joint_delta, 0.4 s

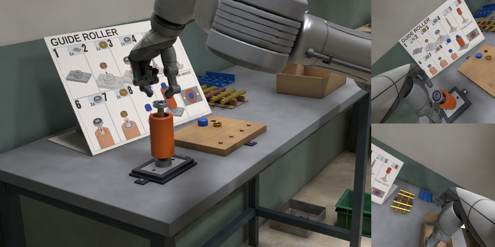R joints 105 61 -58 91 -100 101 -120, 609 -159 326, 0 0 -100, 98 -18 0, 104, tips 9 -10 133, 25 112 135, 7 113 135, -11 113 131. L joints 90 104 -77 130 86 -67 51, 536 411 165, -10 0 -99, -99 -2 10, 26, tips 15 -21 122, 17 -80 124, 7 -47 76, -11 -43 67. Torso joints 581. Camera -243 1112 446, 67 -67 -31, -71 -70 -4

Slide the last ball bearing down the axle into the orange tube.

L491534505535447547530501t500501500i500500500m500499503r500500504
